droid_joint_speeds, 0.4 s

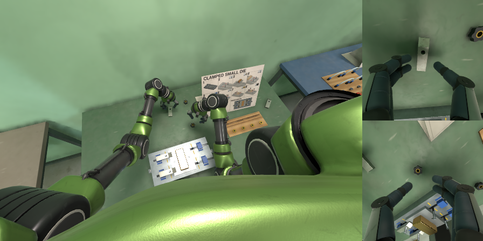R joints 8 -10 126 36 -95 126, 417 -203 129, 0 0 -100, -56 -83 0, 40, tips 0 -30 146, 12 27 146, -12 28 147. L joints -22 29 65 39 -86 101, 585 -61 64, 0 0 -100, -20 -98 0, 45, tips 0 31 146, 12 -30 147, -12 -30 147. Torso joints 731. Base. Camera 93 -17 855, 42 -11 -90, -25 -97 0

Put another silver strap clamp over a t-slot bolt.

[0.00, 0.00, 0.00, 0.00, 0.00, 0.00, 0.68, 0.000, 0.000, 0.000, 0.000, 0.000, 0.000, 0.000, 0.000, 0.000, 0.00, 0.04, -0.33, 0.02, 0.20, -0.20, 0.76, 0.000, -0.029, -0.006, 0.000, 0.023, -0.003, 0.000, 0.022, -0.003, 0.000, 0.000, 0.000, 0.000]
